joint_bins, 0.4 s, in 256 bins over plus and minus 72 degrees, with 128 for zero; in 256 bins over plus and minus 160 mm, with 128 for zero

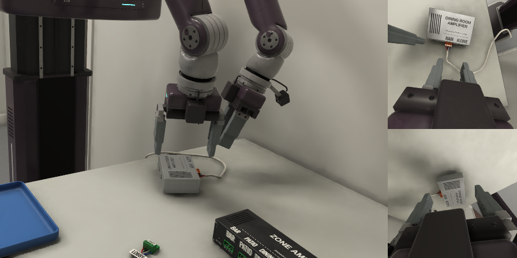R joints -15 74 8 59 10 47 41, 524 -40 904, -15 9 -98, -55 -84 1, 94. L joints -5 72 12 61 -155 -48 42, 514 82 899, -20 -30 -93, -83 56 0, 40. Torso joints 857. Camera 1034 -545 1196, -66 68 -33, 68 72 11

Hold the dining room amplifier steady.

done
